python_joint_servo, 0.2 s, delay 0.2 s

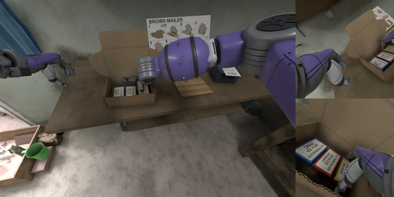R joints 127 27 -115 97 52 -61 90, 599 -70 844, 0 0 -100, 100 -7 0, 96, tips 15 -9 124, 21 103 125, 4 102 126, -12 103 122. L joints 86 62 -44 116 58 -62 32, 574 216 989, 25 -13 -96, -92 27 -27, 36, tips 15 -21 124, 21 -72 125, 4 -72 125, -12 -73 121. Torso joints 369. Base. Camera 182 -15 1247, 66 -13 -74, -19 -98 0
right.servo_j([2.215, 0.480, -2.014, 1.694, 0.910, -1.061, 1.576])
right.gripper.move(0.096)
right.move_thumb(0.015, -0.009, 0.124)
right.move_index(0.021, 0.103, 0.125)
right.move_middle(0.004, 0.102, 0.126)
right.move_ring(-0.012, 0.103, 0.122)
left.servo_j([1.505, 1.090, -0.775, 2.022, 1.011, -1.073, 0.565])
left.gripper.move(0.036)
left.move_thumb(0.015, -0.021, 0.124)
left.move_index(0.021, -0.072, 0.125)
left.move_middle(0.004, -0.072, 0.125)
left.move_ring(-0.012, -0.073, 0.121)
torso.move(0.369)
base.move(0.000, 0.000, 0.000)

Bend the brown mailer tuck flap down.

right.servo_j([2.365, 0.530, -1.956, 1.760, 1.074, -1.138, 1.476])
right.gripper.move(0.079)
right.move_thumb(0.015, 0.002, 0.124)
right.move_index(0.021, 0.093, 0.125)
right.move_middle(0.004, 0.093, 0.126)
right.move_ring(-0.012, 0.093, 0.122)
left.servo_j([1.645, 0.991, -0.774, 2.020, 0.996, -1.276, 0.637])
left.move_thumb(0.015, -0.022, 0.124)
left.move_index(0.021, -0.071, 0.125)
